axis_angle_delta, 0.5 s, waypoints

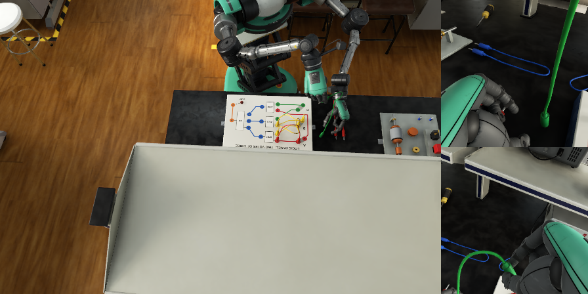R 691 -93 340, 19 32 -93, 87 -50 1, 1, tips 16 36 124, 16 58 126, 7 44 63, -10 43 57, -22 41 51. L 712 -7 43, 16 -63 -76, -96 -26 1, 19, tips 15 -24 124, 15 -71 125, 7 -44 74, -10 -40 66, -21 -39 59. Base. Camera 1138 -640 1396, -39 10 -92, 42 90 -8

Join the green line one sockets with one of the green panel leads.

right position: 0.0 0.0 0.0; gripper: 0.0; thumb: 0.1 0.9 -0.3; index: 0.1 -0.9 -0.3; middle: 0.0 0.0 0.0; ring: 0.0 0.0 0.0; little: 0.0 0.0 -0.1
left position: 0.9 -4.3 0.1; rotation: -0.90 -0.39 0.20 1.8; gripper: 1.9; thumb: 0.0 0.0 0.0; index: 0.0 0.0 0.0; middle: 0.0 0.0 -0.1; ring: 0.0 0.0 -0.1; little: -0.1 0.0 0.0
base: 0.0 0.0 0.0
